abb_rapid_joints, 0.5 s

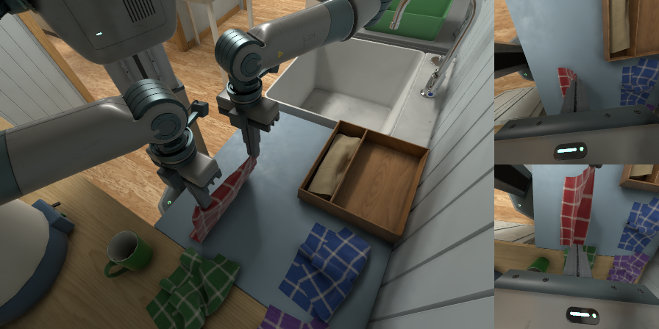R joints 83 25 -98 114 -101 82 -22, 507 -58 192, 1 1 -100, 92 38 1, 2. L joints 70 34 -87 127 71 -93 25, 448 114 178, 1 0 -100, 92 38 1, 2. Torso joints 880. Base. Camera 802 -78 669, -54 25 -81, 55 83 -11
T_ROB_R: MoveAbsJ [83.0,25.3,-98.1,114.4,-101.2,82.3,-22.1], vmax, fine, tool0;
T_ROB_R: g_MoveTo 1.7;
T_ROB_L: MoveAbsJ [70.3,33.9,-87.3,127.0,71.3,-93.0,24.6], vmax, fine, tool0;
T_ROB_L: g_MoveTo 2.1;
Set_torso [880.0];
Set_base [0.0,0.0,0.0];

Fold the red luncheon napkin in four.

T_ROB_R: MoveAbsJ [87.4,27.4,-95.2,126.5,-96.2,86.2,-13.0], vmax, fine, tool0;
T_ROB_R: g_MoveTo 2.8;
T_ROB_L: MoveAbsJ [74.2,31.0,-84.4,137.6,78.5,-98.3,37.4], vmax, fine, tool0;
T_ROB_L: g_MoveTo 2.7;
Set_torso [881.3];
